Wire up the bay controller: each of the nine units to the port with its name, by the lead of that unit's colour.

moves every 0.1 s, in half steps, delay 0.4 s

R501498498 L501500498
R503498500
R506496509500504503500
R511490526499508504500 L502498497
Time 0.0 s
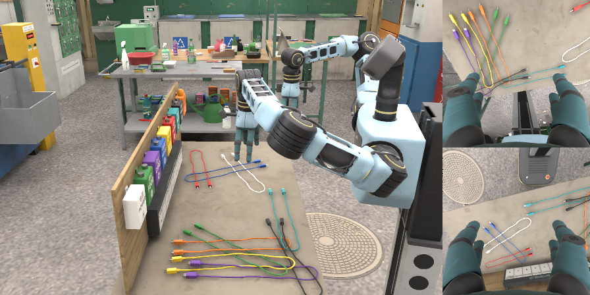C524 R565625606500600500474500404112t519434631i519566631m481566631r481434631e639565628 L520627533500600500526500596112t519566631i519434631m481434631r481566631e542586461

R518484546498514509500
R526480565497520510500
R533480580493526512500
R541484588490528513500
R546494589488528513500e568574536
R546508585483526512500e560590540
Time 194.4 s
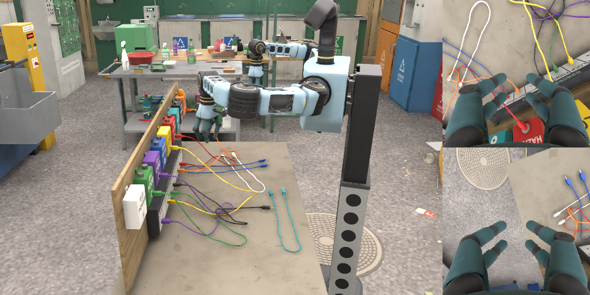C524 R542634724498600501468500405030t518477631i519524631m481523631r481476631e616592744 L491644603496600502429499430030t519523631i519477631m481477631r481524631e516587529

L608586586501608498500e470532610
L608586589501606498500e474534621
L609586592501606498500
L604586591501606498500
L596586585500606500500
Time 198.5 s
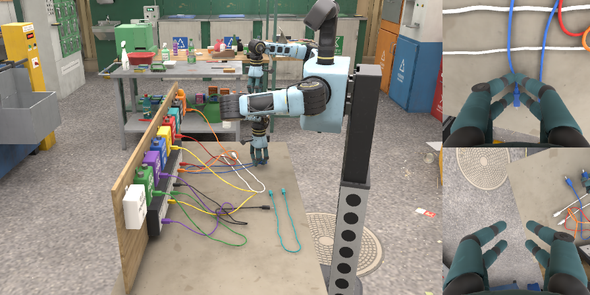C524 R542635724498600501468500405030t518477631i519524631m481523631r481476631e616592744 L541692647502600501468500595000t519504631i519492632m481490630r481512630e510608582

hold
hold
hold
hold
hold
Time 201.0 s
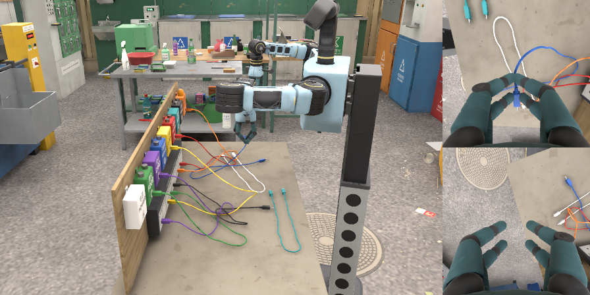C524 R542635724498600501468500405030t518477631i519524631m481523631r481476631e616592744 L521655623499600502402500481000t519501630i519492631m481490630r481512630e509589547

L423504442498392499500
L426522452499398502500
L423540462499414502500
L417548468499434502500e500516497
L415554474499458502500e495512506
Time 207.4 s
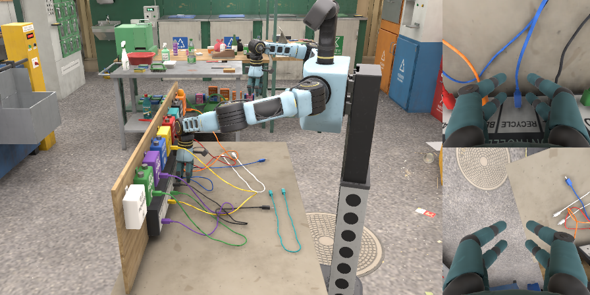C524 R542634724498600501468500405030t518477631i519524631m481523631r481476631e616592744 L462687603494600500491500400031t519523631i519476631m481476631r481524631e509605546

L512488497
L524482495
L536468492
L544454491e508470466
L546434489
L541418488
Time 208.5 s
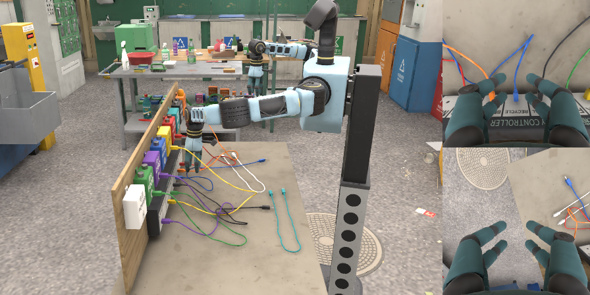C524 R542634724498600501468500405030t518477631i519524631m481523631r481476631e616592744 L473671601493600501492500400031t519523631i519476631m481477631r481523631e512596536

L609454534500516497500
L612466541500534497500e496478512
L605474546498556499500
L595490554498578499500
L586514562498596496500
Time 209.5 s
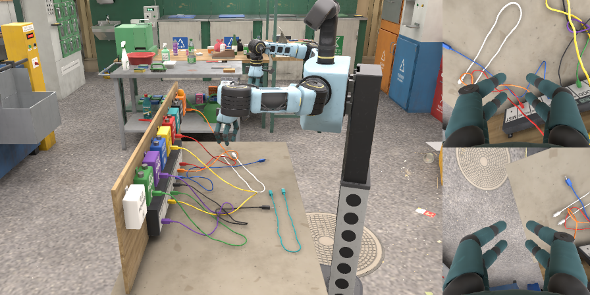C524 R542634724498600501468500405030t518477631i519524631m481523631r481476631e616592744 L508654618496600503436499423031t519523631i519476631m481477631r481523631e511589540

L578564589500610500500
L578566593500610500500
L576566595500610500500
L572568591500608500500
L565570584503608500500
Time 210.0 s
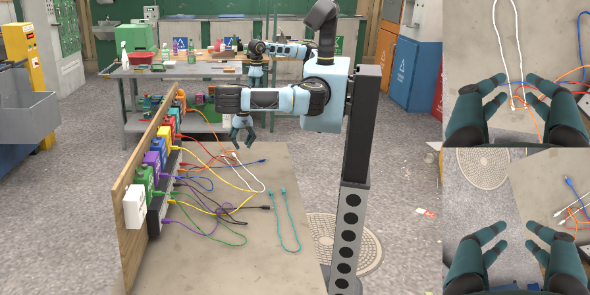C524 R542635724498600501468500405030t518477631i519524631m481523631r481476631e616592744 L525668636499600503400499496031t519523631i519477631m481477631r481523631e506595563

L550568567502600501500
L531562548502586501500
L516548529502566501500
L505532514503542500500
L500518503503522500500
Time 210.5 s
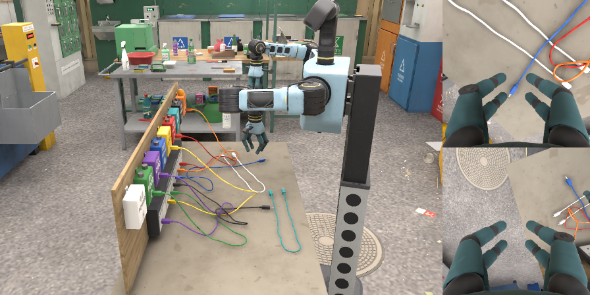C524 R542635724498600501468500405030t518477631i519524631m481523631r481476631e616592744 L539683656502600501428501569031t519523631i519477631m481477631r481523631e511604587

L498508499
hold
hold
hold
L501516498499506502500t500495500i500505500m500505500r500495500
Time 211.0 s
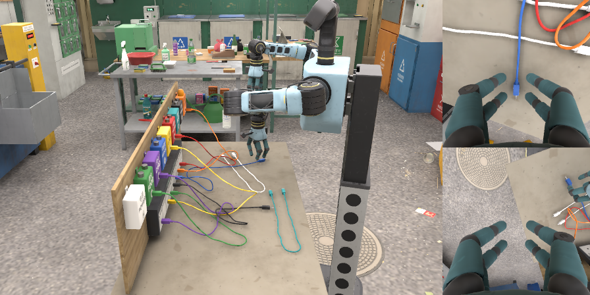C524 R542635724498600501468500405030t518477631i519524631m481523631r481476631e616592744 L541690660502600501454500589031t519523631i519477631m481477631r481523631e514608592

L498532499499510502500
L500540500500510500500t500495500i500505500m500505500r500495500
L500534497t500495500i500506500m500505500r500495500
L500522497t500495500i500505500m500505500r500495500
Lt500495500i500505500m500505500r500495500
Lt500495500i500505500m500505500r500495500
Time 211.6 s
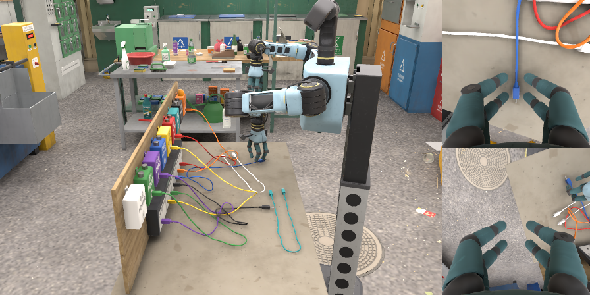C524 R542635724498600501468500405030t518477631i519524631m481523631r481476631e616592744 L541694660502600500458500591021t519518631i519481631m481481631r481519631e515610593

Lt500495500i500505500m500505500r500495500
Lt500495500i500505500m500501500r500499500
Lt500495500i500505500
Lt500495500i500505500r500500499
Lt500495500i500505500
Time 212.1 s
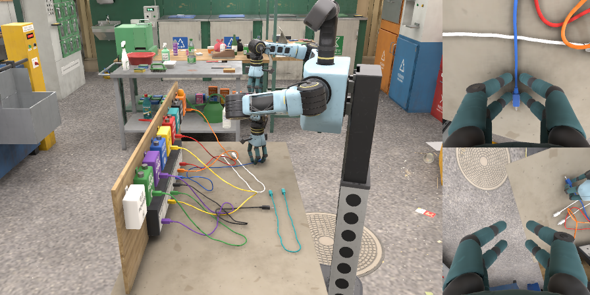C524 R542634724498600501468500405030t518477631i519524631m481523631r481476631e616592744 L541697660502600501458500591006t519510631i519488631m481487632r481513632e516612594

Lt500495500i500506500
L501502498t500494499i500507499
Lt500494499i500508499
Lt500489495i500515493m500514495r500488496
Lt500475483i500536474m500535478r500466480
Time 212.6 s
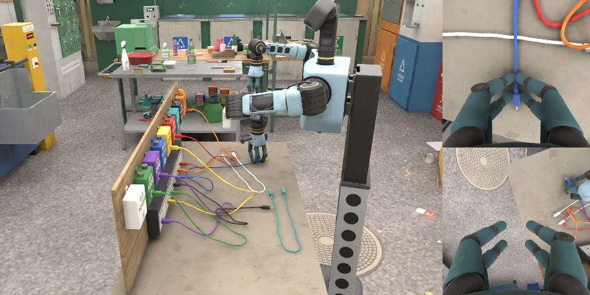C524 R542634724498600501468500405030t518477631i519524631m481523631r481476631e616592744 L540697660502600501458500591000t519506632i519491632m481486632r481514631e515611594

Lt500464470i500549451m500548457r500453459
L501498498t500462466i500551444m500549450r500452452
L501488498t500463467
L501474498t500465470
L502462497
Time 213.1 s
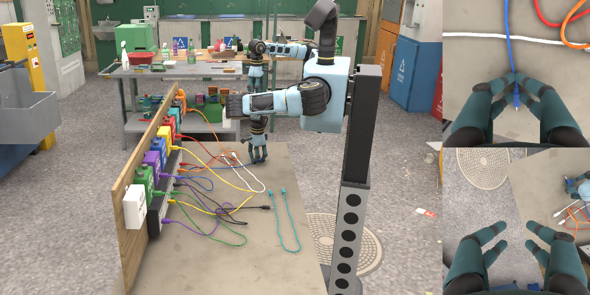C524 R542635724498600501468500405030t518477631i519524631m481523631r481476631e616592744 L541697660501600500458500591000t518504631i519492632m481490631r481512631e516612594

L502458497e494472498
L501460496
L500470497
L501482498
L501490498
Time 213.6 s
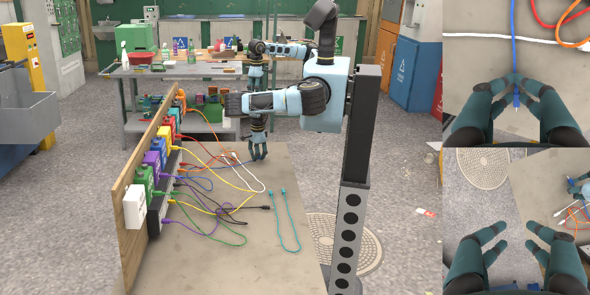C524 R542634724498600501468500405030t518477631i519524631m481523631r481476631e616592744 L541692660502600501458500591000t518501630i519493632m481490631r481511630e514608593

hold
hold
hold
L499492492500494500500
L493480482500484500500
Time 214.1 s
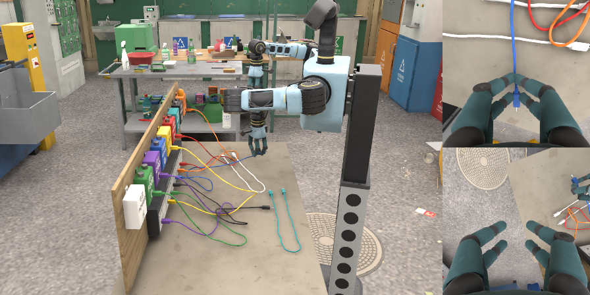C524 R542635724498600501468500405030t518477631i519524631m481523631r481476631e616592744 L540688660502600501458500591000t518501630i519493632m481490631r481511630e514606593

L486452462499462502500
L476426442499440502500
L467398420499418502500
L461380408499402502500
L458372399499394502500
L458376396497390500500
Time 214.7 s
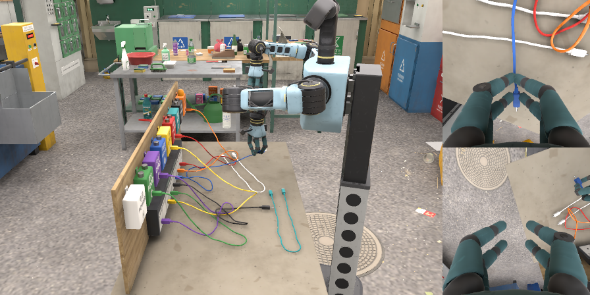C524 R542635724498600501468500405030t518477631i519524631m481523631r481476631e616592744 L539683656501600501446500584000t518501630i519493632m481490631r481511630e511602587

L453392390496390499500
L445414384497388498500
L438442373497388498500e526470359
L431464366497388498500
L426476362496388499500
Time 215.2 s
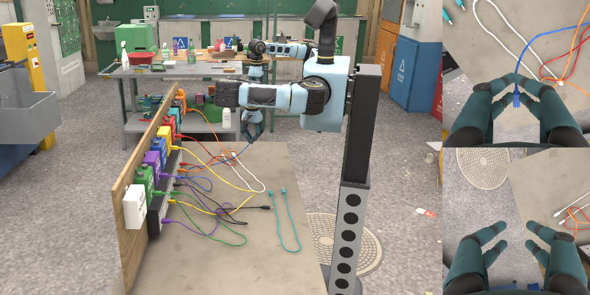C524 R542635724498600501468500405030t518477631i519524631m481523631r481476631e616592744 L530657637499600502403499526000t518501630i519493632m481490631r481511630e507588561

L423482362497388498500
L421482366497388498500
L420484367497390498500
L416486369497396498500
L410488370497406498500
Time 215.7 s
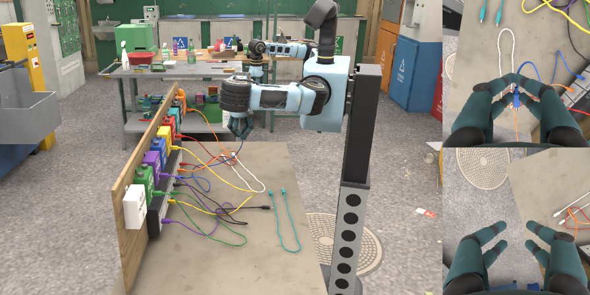C524 R542635724498600501468500405030t518477631i519524631m481523631r481476631e616591744 L516647609500600501416500446000t518501630i519493632m481490631r481511630e516586530

L403492370496428499500t500470475i500546454m500545459r500456461
L396496372497450500500t500475481i500541464m500540468r500460470
L390502383497472500500t500480486i500535473m500534477r500466478
L390508400t500486490i500528481m500527484r500474485
L401510428t500492495i500519489m500519491r500482492e485494514
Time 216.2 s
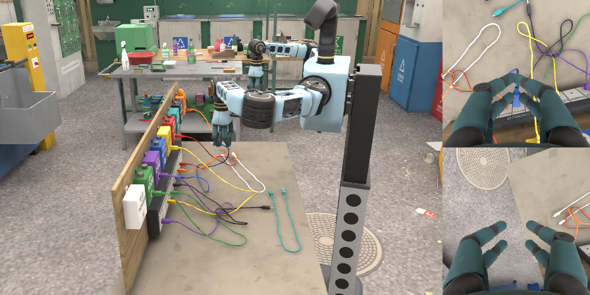C524 R542634724498600501468500405030t518477631i519524631m481523631r481476631e616591744 L497644582502600501477501403000t518501630i519493632m481490631r481511630e531590511

L416512455t500498498i500508495m500510496r500491497e477490520
L441508478t500500499i500503498m500505498r500495499
L466504492t500500499i500503498r500495498
L485502496i500503498m500506498
hold
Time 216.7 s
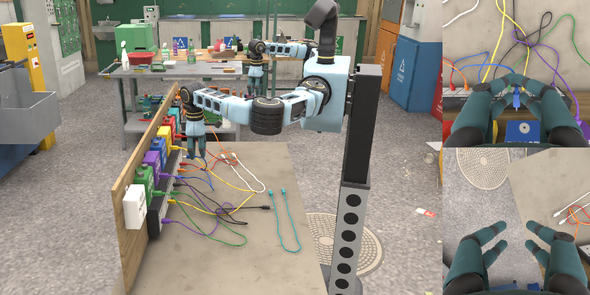C524 R542634724498600501468500405030t518477631i519524631m481523631r481476631e616592744 L475645560503600501493501400000t518503630i519493631m481489631r481512631e531590511

hold
hold
hold
hold
L502498501
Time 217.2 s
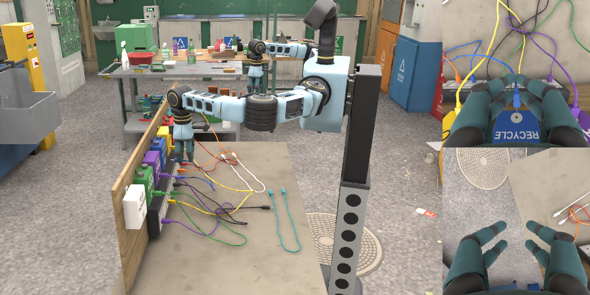C524 R542634724498600501468500405030t518477631i519524631m481523631r481476631e616592744 L469646558503600500493500400000t518505629i519492631m481488631r481513631e529590512

L503498502
hold
hold
hold
Lt500495495i500506494m500509496r500491498
Lt500493494i500509492m500517491r500482491
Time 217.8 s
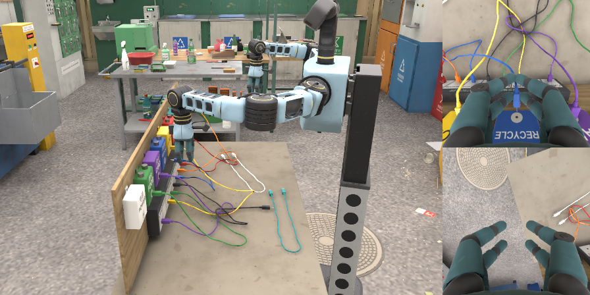C524 R542634724498600501468500405030t518477631i519524631m481523631r481476631e616592744 L469646559502600500493500400000t518505629i519492631m481488631r481513631e529590513

Li500510492
Lt500494497i500513491m500516492
Lt500494498i500514491
Lt500493498r500484492
hold
Lt500494497i500513492
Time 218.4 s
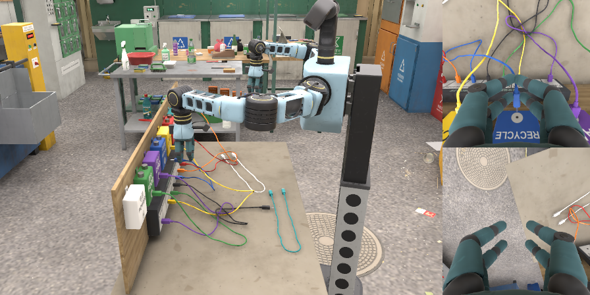C524 R542634724498600501468500405030t518477631i519524631m481523631r481476631e616592744 L469646559502600500493500400000t518503626i519492628m481489631r481512631e529590513

Lt500495497i500513492
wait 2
L491498498500502497500
L478498499501502496500
L476500499501502496500
L480500500
L487498500
L490498500
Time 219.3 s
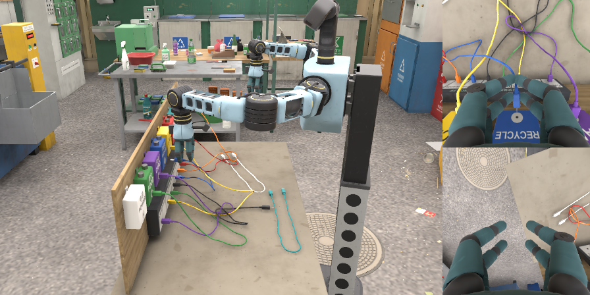C524 R542634724498600501468500405030t518477631i519524631m481523631r481476631e616592744 L468646559503600500493500400000t518503627i519492627m481489631r481512631e527590514

L493498500
L492500501
L487500500
L482498501
L482498501
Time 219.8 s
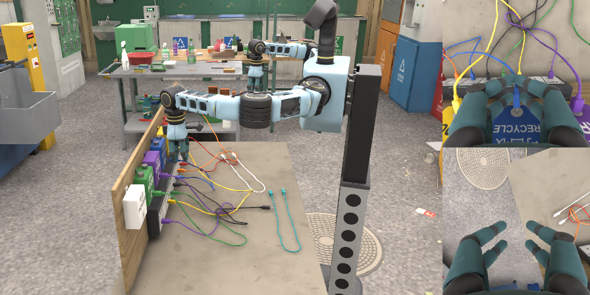C524 R542634724498600501468500405030t518477631i519524631m481523631r481476631e616592744 L463646559505600500492501400000t518503627i519492627m481489631r481512631e525589516

L483500500
hold
hold
hold
hold
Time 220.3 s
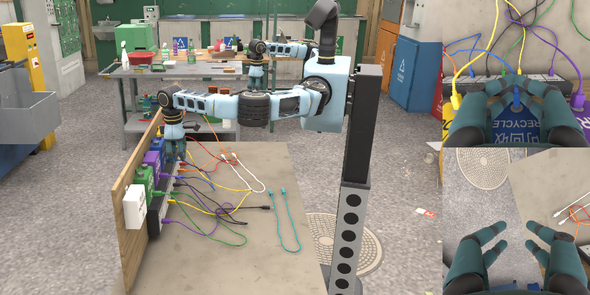C524 R542634724498600501468500405030t518477631i519524631m481523631r481476631e616592744 L461646559505600500492501400000t518503627i519492627m481489631r481512631e523589519

hold
hold
Lt500496499i500508497m500508497r500492497
L501498498500500500500t500501500i500499500m500499500r500499500
Lt500503500i500497500m500498500r500502500
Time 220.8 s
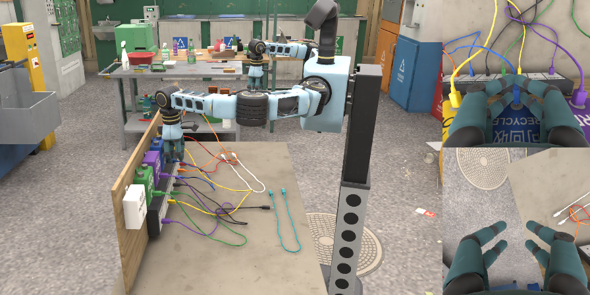C524 R542634724498600501468500405030t518477631i519524631m481523631r481476631e616592744 L460646559505600500492500400000t518503627i519492627m481489631r481512630e523589519

L503498500t500506500i500495500m500496500r500504500
L504500501500500503500t500510502i500493501m500493500r500507500
L507500500501498506500t500511503i500493502
L510500500500496507500t500509503i500494503
L513500500500496510500t500506502i500496502r500501500
L513500500501496508500
L511500498500496507500i500498501
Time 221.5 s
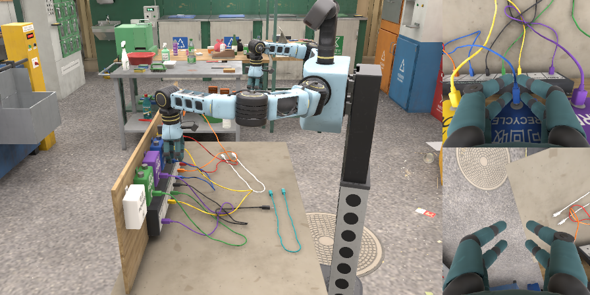C524 R542635724498600501468500405030t518477631i519524631m481523631r481476631e616592744 L460646559504600500492500400010t518511628i519486628m481483631r481518631e523589518

L508500499t500501501
hold
L503500500502500501500
hold
hold
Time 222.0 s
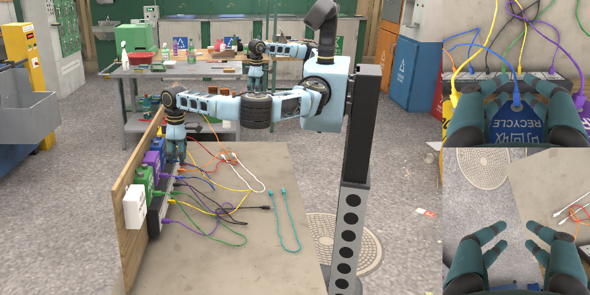C524 R542634724498600501468500405030t518477631i519524631m481523631r481476631e616592744 L462646559498600500495500400023t518519631i519480631m481480631r481520631e526590515

hold
L503500500499500504500t501494500i500505500m500505500r500495500
L504500501501500508500
L504500501502500511500t500494500i500505500m500505500r500495500
L506498499500500510500t500494500i500505500m500505500r500495500
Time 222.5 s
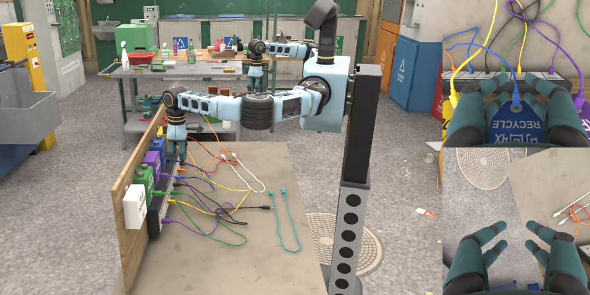C524 R542634724498600501468500405030t518477631i519524631m481523631r481476631e616592744 L462646559498600500495500400024t518520632i519480631m481480631r481520631e526590515

Lt500494500i500505500m500505500r500495500
Lt500494499i500505500m500505500r500495500
L501500498t500494500i500505500m500501500r500501500
Li500505500r500501500
Lt500497500i500505500m500500499
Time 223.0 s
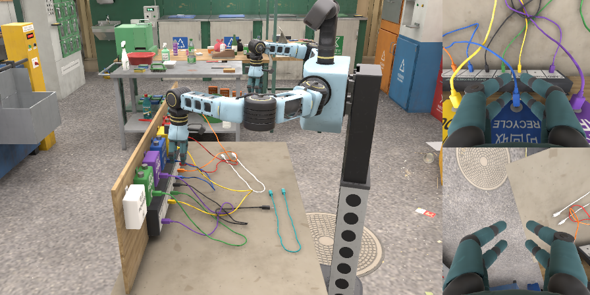C524 R542634724498600501468500405030t518477631i519524631m481523631r481476631e616592744 L462646559492600501495500400009t519511632i519486631m481486631r481514631e528590513

Li500503500m500502499r500498499
Lt500489494i500515492m500518492r500483492
Lt500476485i500533477m500536478r500465478
Lt500467473i500545456m500547458r500453459
Lt500465470i500546450m500548451r500451452
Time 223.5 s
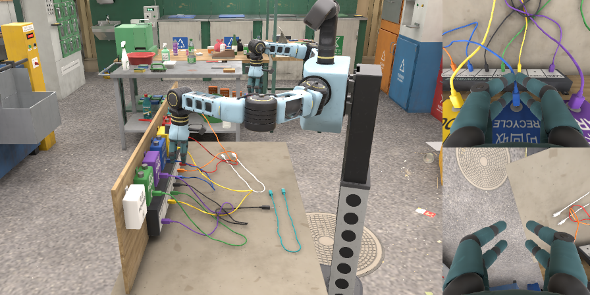C524 R542634724498600501468500405030t518477631i519524631m481523631r481476631e616592744 L462647559491600500495500400000t519505632i519492632m481486631r481514632e529590513

hold
hold
hold
hold
L497500500
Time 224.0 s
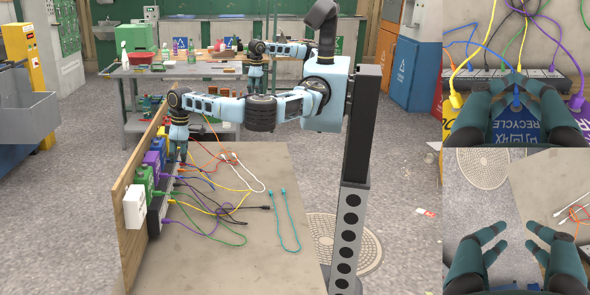C524 R542634724498600501468500405030t518477631i519524631m481523631r481476631e616592744 L462647559491600500495500400000t519502629i519493631m481489631r481511630e529590513

L493500500
L489500502
L484502501
L482502501
L477504500
L474504501
L473504500
L477504500
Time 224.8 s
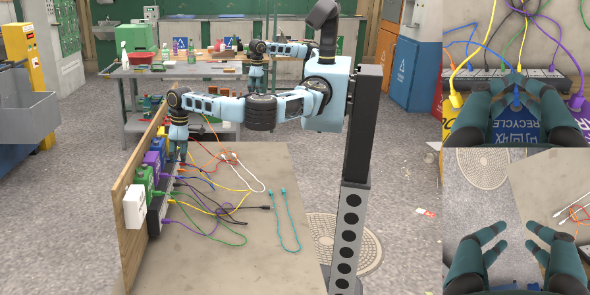C524 R543634724497600501468500405030t518477631i519524631m481523631r481476631e616592744 L462647559492600500495500400000t519502629i519493631m481489631r481511630e527590514

hold
L487504500
L494504501
L496504499
hold
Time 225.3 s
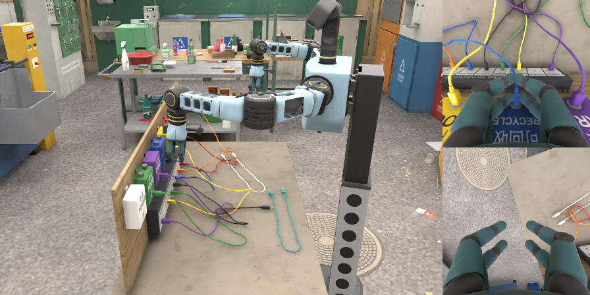C524 R543634724497600501468500405030t518477631i519524631m481523631r481476631e616592744 L460646559492600500495500400000t519502629i519493631m481490630r481511630e526590515

hold
hold
L500504500
L504504501
L506502499
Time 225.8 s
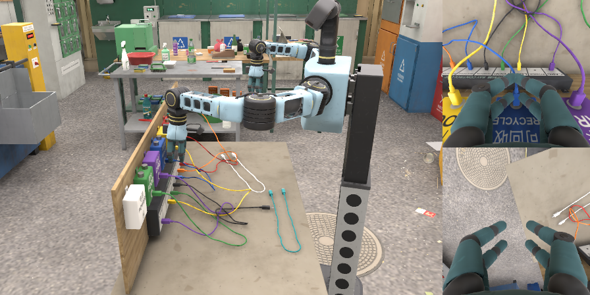C524 R542634724498600501468500405030t518477631i519524631m481523631r481476631e616592744 L460646559491600500495500400000t519502629i519493631m481490630r481511630e527590514

L504502501
hold
hold
Lt500471476i500543457m500545459r500455459
Lt500488491i500526481m500528482r500472482
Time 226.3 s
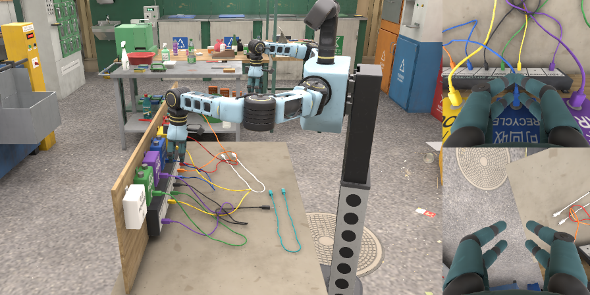C524 R542635724498600501468500405030t518477631i519524631m481523631r481476631e616592744 L461647559491600500495500400000t519502629i519493631m481490630r481511630e528590514

Lt500512500i500496498m500499498r500500498
Lt500520502i500483501m500488501r500512501
Li500481502m500486501r500513501
Li500486502m500487501r500512501
Lm500494500r500505500
Lm500499500r500501500
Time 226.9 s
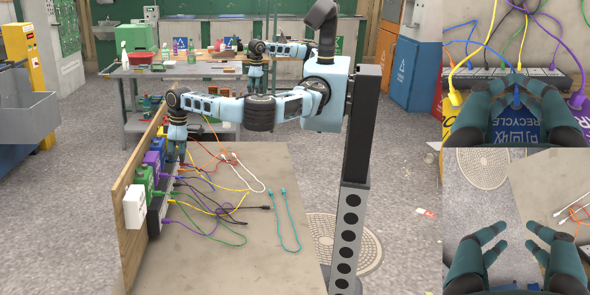C524 R542634724498600501468500405030t518477631i519524631m481523631r481476631e616592744 L461647559491600500495500400000t519508629i519493629m481488630r481513630e528590513

L503498500t500501500r500498500
hold
L504496498m500501500r500499500
L507492498
L516486502
L531476508
L553472522
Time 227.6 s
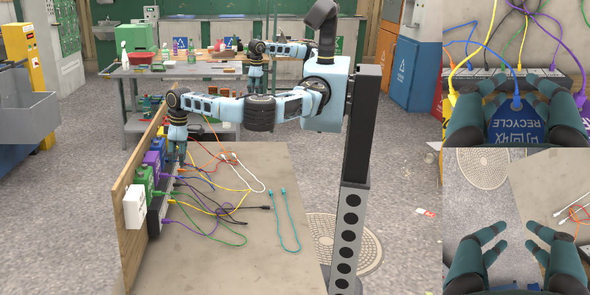C524 R542634724498600501468500405030t518477631i519524631m481523631r481476631e616592744 L461647559491600500495500400030t519523631i519477631m481476631r481523631e528590513

L580472540
L601480566500504500500
L613492590500508500500e503490500
L612506611501516498500
L601518626501526496500
